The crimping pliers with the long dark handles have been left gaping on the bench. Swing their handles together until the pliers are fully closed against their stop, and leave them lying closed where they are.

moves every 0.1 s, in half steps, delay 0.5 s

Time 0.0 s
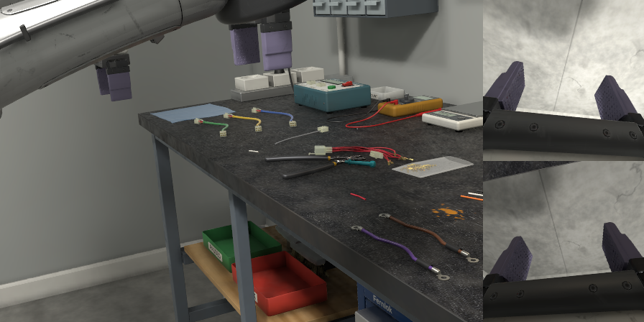C515 R506525480500600500540500408094e506491399 L436543561500600500540500408094e355489570

hold
B500502496
B500506486
B500512473
B500518460
B500523448
B498528438
B496531431
B495533427
B494534425
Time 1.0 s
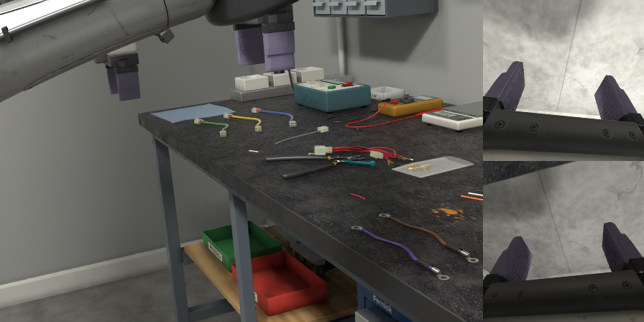C515 R508525475500600500533500405094e502491394 L444543561500600500533500406094e364489576

B492533426
B490530430
B489527436
B489523444
B491518454
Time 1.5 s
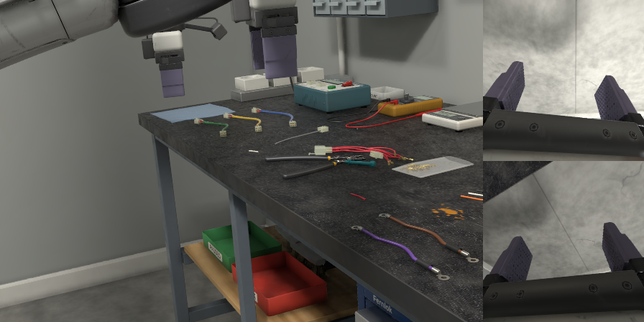C515 R510525459500600500510500401094e488491384 L467543558500600500510500401094e389489589

B493513467
B495507480
hold
hold
hold
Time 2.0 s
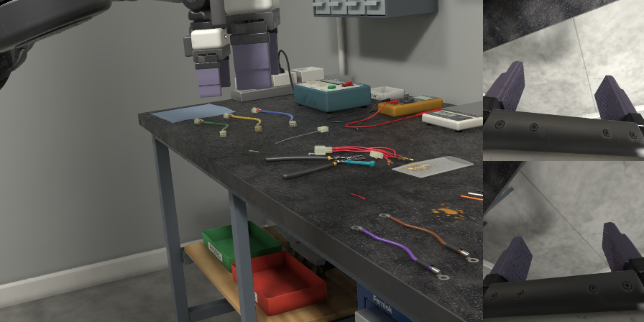C515 R504525441500600500485500401094e461491373 L487543547500600500485500401094e424489598

hold
hold
hold
hold
L522506507500498496500
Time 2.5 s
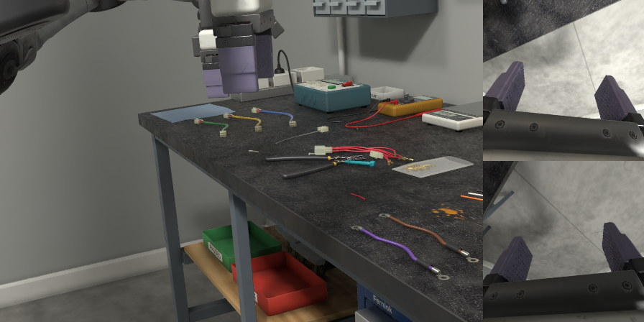C515 R502525438500600500481500402094e457491372 L489543545500600500481500402094e428489598

L545516515501494492500
L567524522499490488500
L582530527499488486500
L588534530499486484500
L588538530499486482500
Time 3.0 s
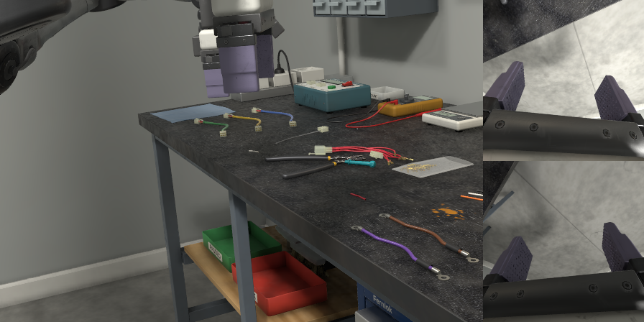C515 R502525438500600500481500402094e457491372 L490543545500600500481500402094e428489598

L586544530499488482500
L584548527499488482500
L581552525499486482500
L575558525501486484500
L565562522501488484500
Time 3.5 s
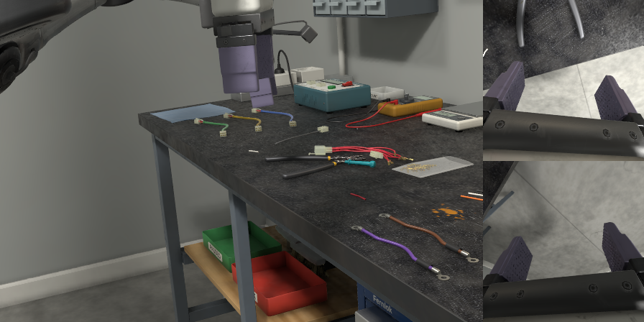C515 R502525438500600500481500402094e457491372 L510551552512599500492501400094e435487594

L551560517499490486500
L535550512499492488500
L522538507501494490500
L510520505
hold
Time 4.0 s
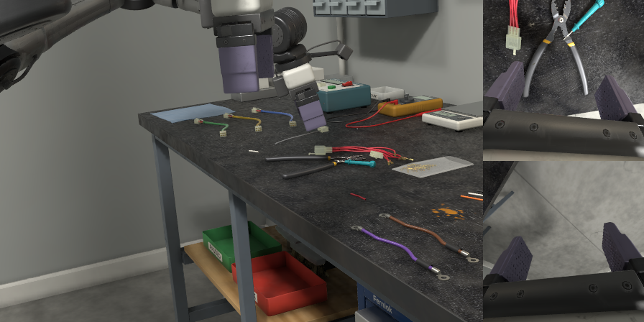C515 R502525438500600500481500402094e457491372 L531565559527596502504501400094e447489586

hold
hold
L500514498498500500500
L498530498
L498536498e515502487
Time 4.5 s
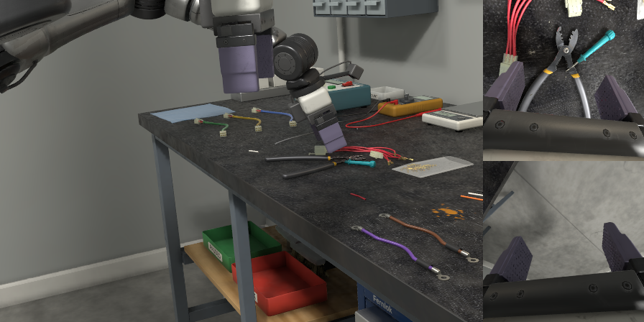C515 R502525438500600500481500402094e457491372 L538575561534594504509500400094e454493583

L498534498500500500460e517498483
L500524500500500500460
L500516502500500500460
hold
L500502502500504500500
L498498504500512500500
